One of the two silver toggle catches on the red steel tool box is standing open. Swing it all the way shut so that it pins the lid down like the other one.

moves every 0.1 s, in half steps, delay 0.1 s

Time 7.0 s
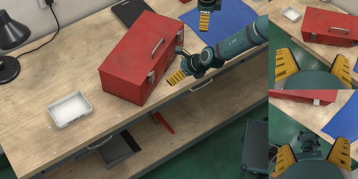C551 R550812587500600500522500598087e628733600 L518821530439571535549500587087e606729491

done
